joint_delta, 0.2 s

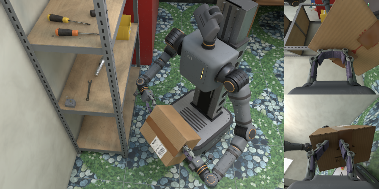R joints -32 27 110 118 -62 136, 332 -97 517, 33 94 -4, 45 -19 -87, 49. L joints -2 33 77 120 -103 -11, 373 205 525, -12 -99 -1, -3 2 -100, 30. Torso joints 349. Camera 940 591 1812, -38 -50 -78, -78 63 -2

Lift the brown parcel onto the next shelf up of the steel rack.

R508478497487487505497 L493489515496509501488
